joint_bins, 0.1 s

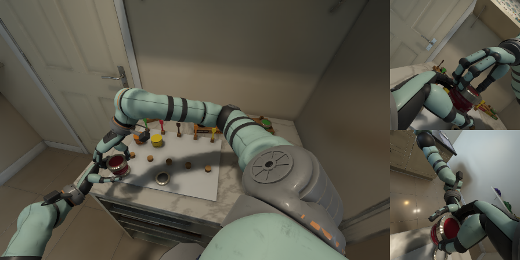R joints 50 53 -37 113 106 -86 15, 437 -124 181, -1 -1 -100, 37 93 -1, 52, tips 14 7 104, 18 72 105, 3 71 106. L joints 38 14 -40 78 126 -45 21, 440 -122 148, -50 -86 -3, -87 50 0, 68, tips 13 1 105, 18 -80 105, 3 -80 105. Torso joints 331. Base. Head -48 41. Camera 73 -64 588, 48 -56 -68, -74 -67 3

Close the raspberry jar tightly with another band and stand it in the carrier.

135 121 126 110 157 107 92 116 128 128 128 128 128 128 128 128 128 128 128 128 127 128 128 127 216 128 128 128 128 128 128 128 128 128 129 128 128 128 128 128
